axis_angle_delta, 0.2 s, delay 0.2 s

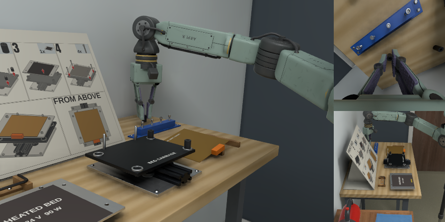R 789 279 42, 0 0 -100, -9 100 0, 12. Base. Camera -158 447 259, 95 -24 -21, -23 -97 5

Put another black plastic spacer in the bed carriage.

position: -5.8 1.5 4.7; rotation: 0.04 0.24 0.97 0.7; gripper: 0.9
base: 0.0 0.0 0.0
